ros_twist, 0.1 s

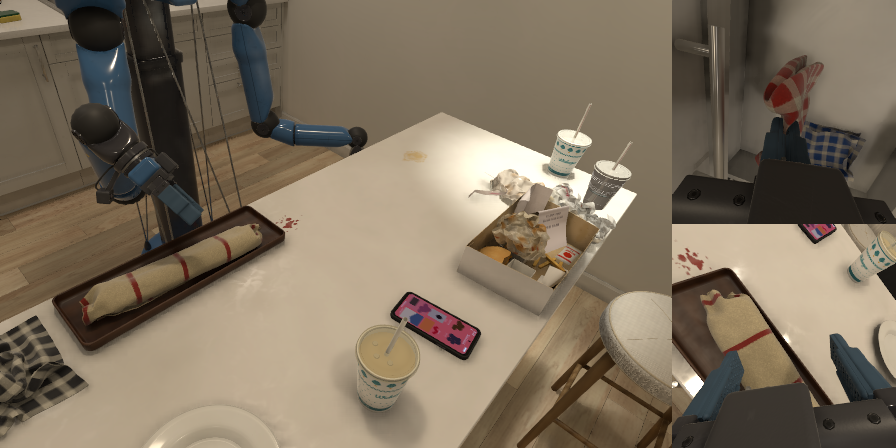R 586 -314 1039, 70 34 -63, 71 -45 54, 94. L 418 454 637, 26 -1 -96, -96 1 -26, 4. Base. Camera 1194 -635 1560, -49 61 -63, 73 68 9

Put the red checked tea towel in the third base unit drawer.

right_twist: {linear: {x: 0.000, y: 0.000, z: 0.000}, angular: {x: 0.00, y: 0.00, z: 0.00}}
right_gripper: {position: 0.094}
left_twist: {linear: {x: 0.038, y: -0.003, z: -0.046}, angular: {x: -0.02, y: -0.20, z: 0.04}}
left_gripper: {position: 0.001}
cmd_vel: {linear: {x: 0.000, y: 0.000}, angular: {z: 0.00}}
